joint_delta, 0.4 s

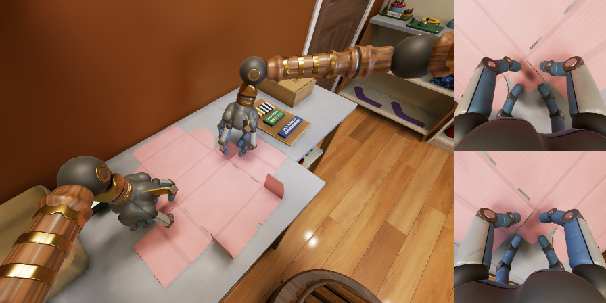R joints 45 61 -93 84 75 -73 38, 719 -159 28, 0 31 -95, 100 1 0, 60, tips 0 -40 179, 40 0 179, 0 40 179, -39 0 178. L joints 46 65 -98 84 79 -69 39, 717 172 27, 0 -31 -95, -100 -1 0, 60, tips 0 40 179, 39 0 179, 0 -40 179, -39 0 178. Torso joints 405. Base. Camera 379 229 623, 44 -46 -77, -73 -68 -1

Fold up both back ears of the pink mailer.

R505490510497512506485499t500500500i501500500m500501500r499500501 L505490510497512506485501t500500500i500500501m500500501r498500502 T499 B500500500
